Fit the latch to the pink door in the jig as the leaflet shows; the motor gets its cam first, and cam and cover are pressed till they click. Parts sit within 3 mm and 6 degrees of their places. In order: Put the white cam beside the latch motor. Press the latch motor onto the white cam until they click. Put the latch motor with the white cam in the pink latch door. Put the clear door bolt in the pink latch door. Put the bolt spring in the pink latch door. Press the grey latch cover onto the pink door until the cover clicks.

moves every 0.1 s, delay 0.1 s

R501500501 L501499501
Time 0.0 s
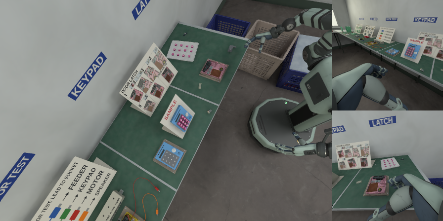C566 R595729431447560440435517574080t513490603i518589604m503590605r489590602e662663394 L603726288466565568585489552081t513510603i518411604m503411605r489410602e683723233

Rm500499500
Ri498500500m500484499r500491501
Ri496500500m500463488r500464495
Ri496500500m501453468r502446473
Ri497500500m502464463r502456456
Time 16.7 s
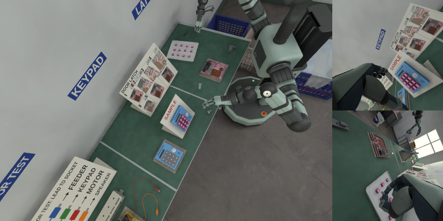C566 R519751508480598505484502401000t515530590i516543591m506537556r491535550e577675504 L521720336452586481588545484081t513510603i518411604m503411605r489410602e616712305

hold
R501500500500499499500
hold
hold
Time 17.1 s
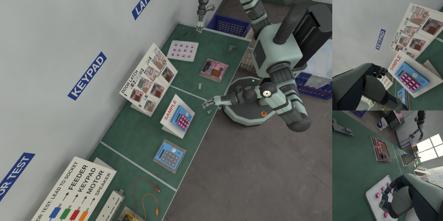C566 R520751506480598505488503401000t515530590i516543591m506537556r491535550e579674503 L521720336453586481588545484081t513510603i518411604m503411605r489410602e615712305

hold
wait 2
R500500501
hold
hold
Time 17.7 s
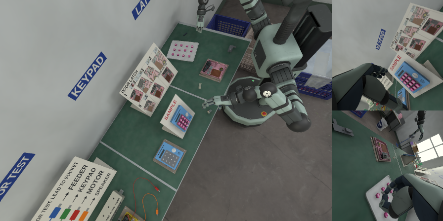C566 R520751507481598505488503401000t515530590i516543591m506537556r491535550e579674504 L521720336452586481588545484081t513510603i518411604m503411605r489410602e616712305

hold
R501498500 L501498500
R501494500e500495501 L501494500e499494500
R501489501e499489501 L501488501e499488500
R502484501e499484500 L501483501e499483500
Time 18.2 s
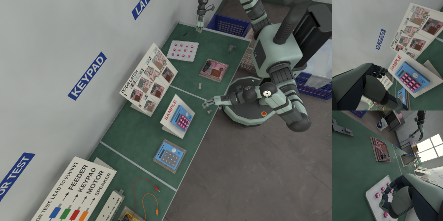C566 R520750507481598505488503401000t515530590i516543591m506537556r491535550e579673504 L521719336453586481588545484081t513510603i518411604m503411605r489410602e616711305

R502479500e499481500 L501479500e499480500
R501474500e501479501 L501475500e499477501
R501474500e501479501 L502474501e499476501
R501477500e500480501 L502477501e499478501
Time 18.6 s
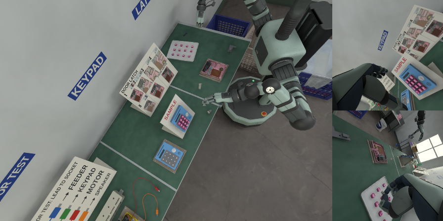C566 R520741507481598505488503401000t515530590i516543591m506537556r491535550e580665504 L521710336452586481588545484081t513510603i518411604m503411605r489410602e615702305

R500479501e499481501 L501479500e499479500
R500479501e499481501 L501480500e499479500
R501481500e499481500 L501480500e500480500
R502480500e499481500 L501479501e499480500
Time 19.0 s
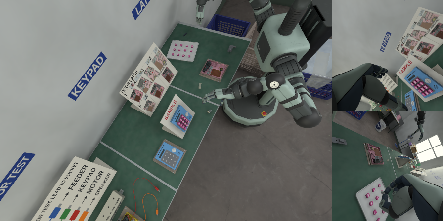C566 R520731507481598505488503401000t515530590i516543591m506537556r491535550e580656504 L521700336453586481588545484081t513510603i518411604m503411605r489410602e615693305

R501480500e499481500 L501480501e499480500
R501479500e499480501 L501480500e499480500
R501479500e499480501 L501479500e500479500
R501479500e499480500 L501478500e500479500
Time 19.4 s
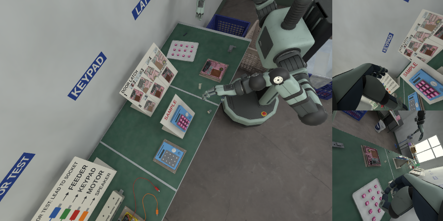C566 R520722507481598505488503401000t515530590i516543591m506537556r491535550e580647504 L521692336452586481588545484081t513510603i518411604m503411605r489410602e615684305

R501480501e498481500 L502479501e499479500
R501479501e499480500 L502479501e499479500
R501478500e499480501 L501479501e499479500
R501479500e499480500 L501479500e499479500
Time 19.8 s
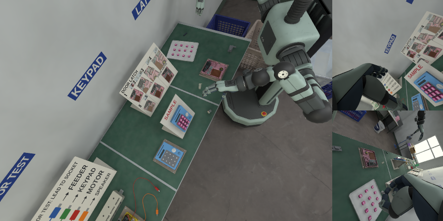C566 R520713507481598505488503401000t515530590i516543591m506537556r491535550e580638504 L521683336452586481588545484081t513510603i518411604m503411605r489410602e615675305

R501479500e499480500 L501479500e499479500
R502480501e498480500 L501480500e500479500
R502484501e497481500 L501483501e500481499
R501490500e496486500 L502488501e500487499
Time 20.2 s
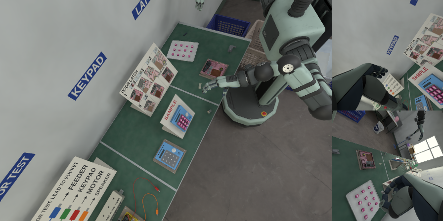C566 R520704507481598505488503401000t515530590i516543591m506537556r491535550e580628504 L521674336453586481588545484081t513510603i518411604m503411605r489410602e615666305

R501495500
L501498500
hold
hold
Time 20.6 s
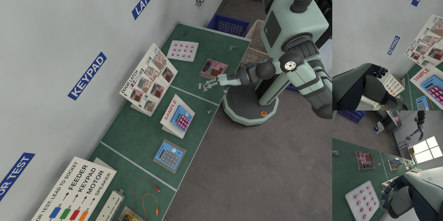C566 R520702507481598505488503401000t515530590i516543591m506537556r491535550e579625504 L521671336453586481588545484081t513510603i518411604m503411605r489410602e616663305

hold
hold
B500504498
B500510496
B501515493
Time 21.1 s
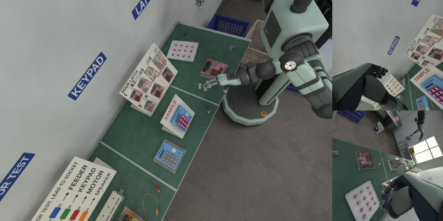C566 R520702507481598505488502401000t515530590i516543591m506537556r491535550e579624503 L521671336452586481588545484081t513510603i518411604m503411605r489410602e615663304

B501520491
B501526489
B501531487
B502535485
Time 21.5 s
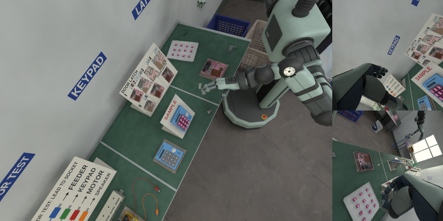C566 R522702501481598505485502401000t515530590i516543591m506537556r491535550e581625496 L519671331452586482587545482081t513510603i518411604m503411605r489410602e612663296

B502540483
B502545481
B502549479
B503552477
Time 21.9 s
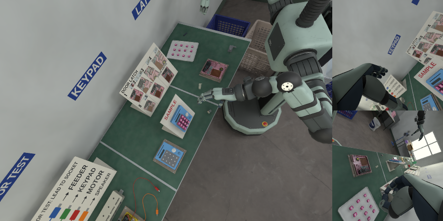C566 R526702490481598506480502402000t515530590i516543591m506537556r491535550e585625482 L514671320451586485586545477081t513510603i518411604m503411605r489410602e605663281

B503555475
B503559474
B504562473
B504564472
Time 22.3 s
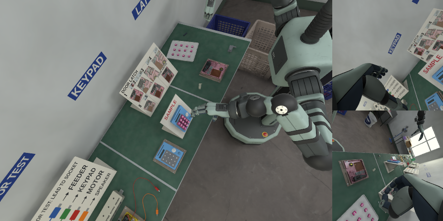C566 R531702474482598508473502404000t515530590i516543591m506537556r491535550e589625462 L506671305450586488584545471081t513510603i518411604m503411605r489410602e594663259

B504565472
B504567471
Rt501503499i500497498 B504569470
B504569470
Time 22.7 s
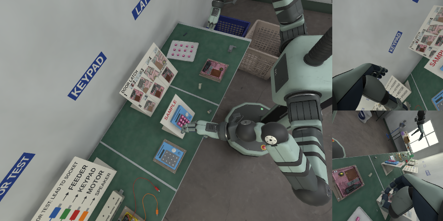C566 R535701454482598509465503406000t515530590i516543591m506537556r491535550e591625437 L495671288449586493582545464081t513510603i518411604m503411605r489410602e579663235

B504569470
B504569470
B504569470
B504567470
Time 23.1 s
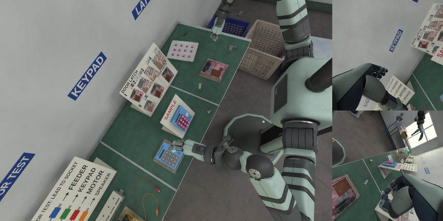C566 R537701433483598511456503410000t515530590i516543591m506537556r491535550e592625411 L482671271449586498578545456081t513510603i518411604m503411605r489410602e561663211

B504565471
R501500501 B504564472
B503562473
B503559474
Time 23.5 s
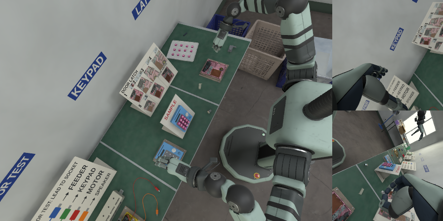C566 R537701413484598512448503414000t515530590i516543591m506537556r491535550e590625386 L468671257449586502574545450081t513510603i518411604m503411605r489410602e541663190

B503556476
B503552478
B502548479
B502544480
